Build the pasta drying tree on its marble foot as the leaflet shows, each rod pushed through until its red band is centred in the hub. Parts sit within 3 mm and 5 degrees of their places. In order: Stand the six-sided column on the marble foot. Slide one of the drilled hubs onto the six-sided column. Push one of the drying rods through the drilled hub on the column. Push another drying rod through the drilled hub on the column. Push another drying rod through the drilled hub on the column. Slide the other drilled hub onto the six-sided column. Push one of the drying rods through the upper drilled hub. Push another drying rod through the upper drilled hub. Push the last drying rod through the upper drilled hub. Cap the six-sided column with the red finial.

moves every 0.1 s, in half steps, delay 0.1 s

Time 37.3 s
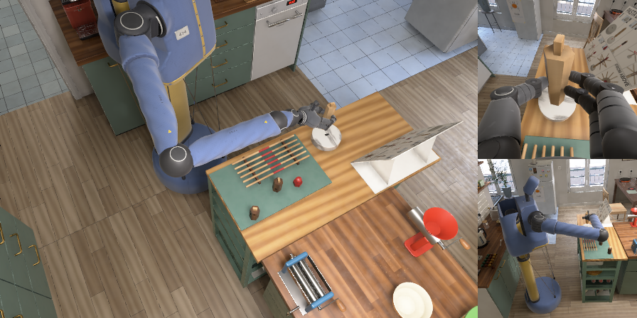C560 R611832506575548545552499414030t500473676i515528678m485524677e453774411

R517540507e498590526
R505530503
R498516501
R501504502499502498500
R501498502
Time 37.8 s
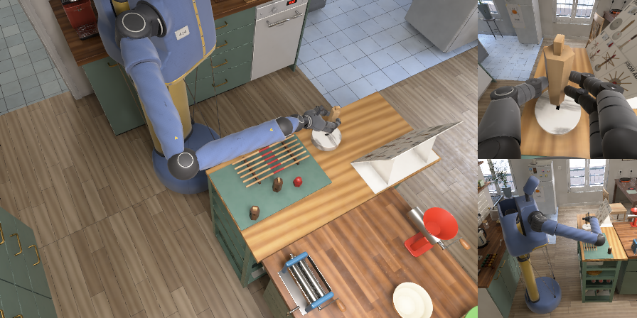C560 R617840508576546546551502414030t500473676i515528678m485524677e455791416

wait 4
R499498503
hold
R499498503
hold
hold
R500508500
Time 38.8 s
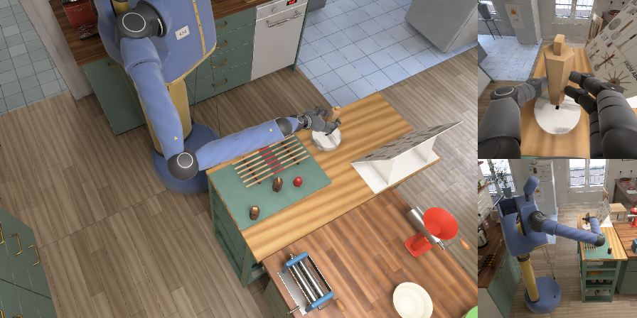C560 R618840508576545546551501414030t500473676i515528678m485524677e455791416

R501522496499500503500
R501528496499502504500
R501524496499502504500
R500514500
hold
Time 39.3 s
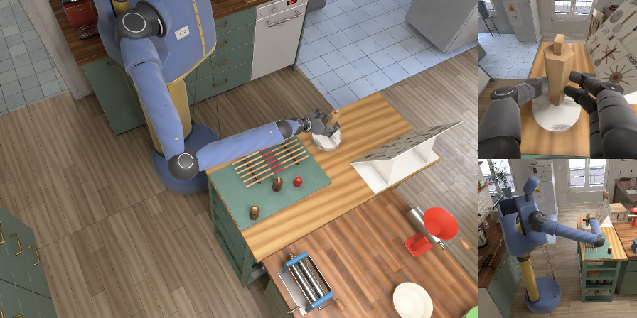C560 R618846506576547545550502413030t500473676i515528678m485524677e455793417

hold
hold
R499496503
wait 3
R499500504497500499500
R499504504497502499500
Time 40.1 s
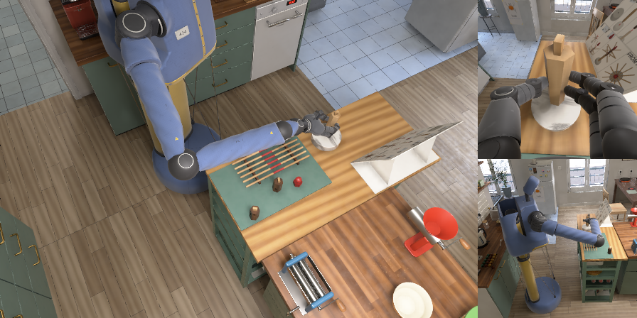C560 R618847506576548545550502413030t500473676i515528678m485524677e455793417

R499506504
R499508504e503500501
R499508504
R501508502
R499508503
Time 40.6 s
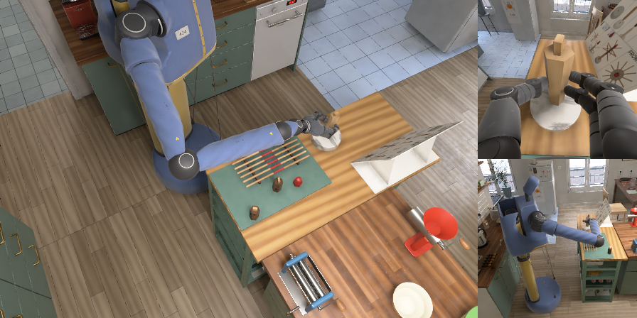C560 R618850506576548544549501413030t500473676i515528678m485524677e455794418

R499508503
R499508503
R501508504
R499506504
hold
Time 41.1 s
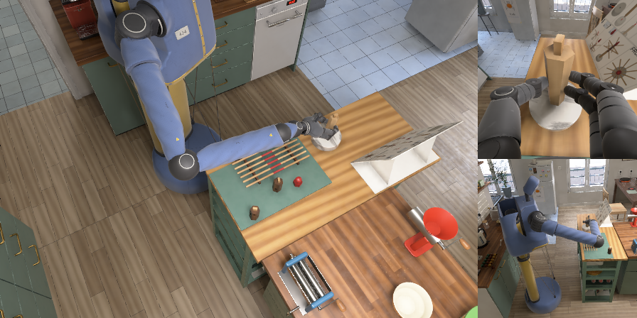C560 R618852506576548544549501413030t500473676i515528678m485524677e455796418

R499496503
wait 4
Ri500486496m500495499
R499498503t500508498i500490497m500498500
Rt500490505i500507503m500515505
Rt500463507i500534506m500529507
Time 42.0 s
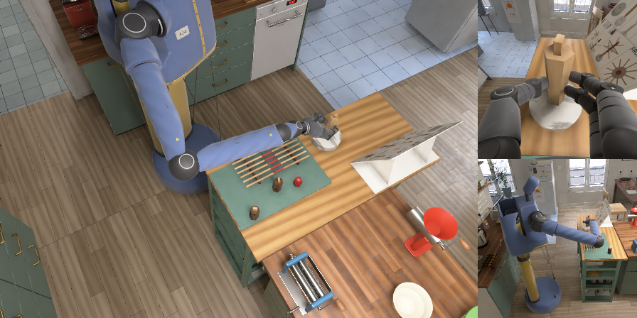C560 R618852506576548544549501413031t500472676i515528678m485524677e455796418

Rt500448504i500552503m500555503
Rt500448496m500547499
Ri500528495m500536494
Rt500485495i500517495m500518495
Rt500496498
